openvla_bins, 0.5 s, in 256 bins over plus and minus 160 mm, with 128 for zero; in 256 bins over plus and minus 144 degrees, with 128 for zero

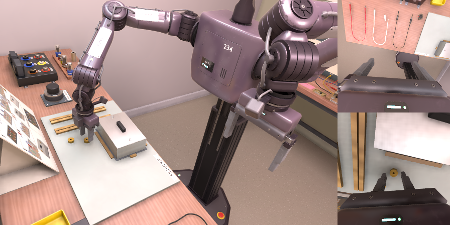R -344 95 1048, -15 79 59, 79 46 -41, 41. L 179 77 552, -14 79 59, -65 -52 55, 110. Base. Camera 789, 14 -80 -59

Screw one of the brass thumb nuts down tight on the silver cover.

127 134 132 128 128 128 96 128 128 128 128 128 128 255 128 128 128
